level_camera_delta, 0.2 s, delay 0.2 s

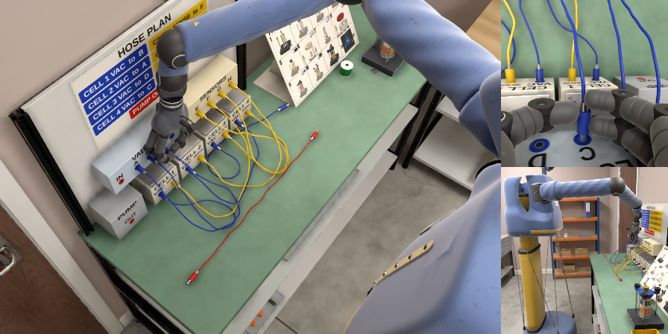R -224 1139 808, -13 97 -19, -63 -23 -74, 7, tips 0 -17 158, 15 9 160, -15 15 160. Base. Camera 1319, 0 83 56, 100 0 0

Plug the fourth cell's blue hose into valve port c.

R498500503500495501493t500517490i500485492m500486493 B500500500
